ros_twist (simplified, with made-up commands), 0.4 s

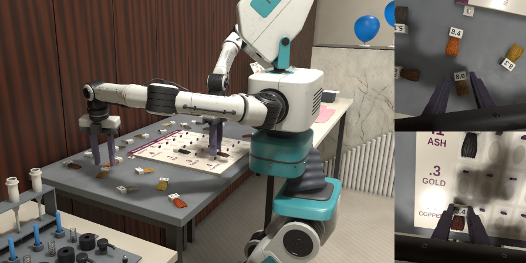R 271 76 40, 0 0 -100, -5 -100 0, 29. L 574 346 37, 4 -13 -99, -96 -29 0, 43. Base. Camera -259 1323 524, 42 -86 -29, -90 -44 1

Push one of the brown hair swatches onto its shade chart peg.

right_twist: {linear: {x: -0.004, y: 0.000, z: -0.017}, angular: {x: 0.00, y: 0.00, z: 0.00}}
right_gripper: {position: 0.016}
left_twist: {linear: {x: 0.001, y: -0.005, z: -0.019}, angular: {x: 0.00, y: 0.00, z: 0.00}}
left_gripper: {position: 0.043}
cmd_vel: {linear: {x: 0.000, y: 0.000}, angular: {z: 0.000}}
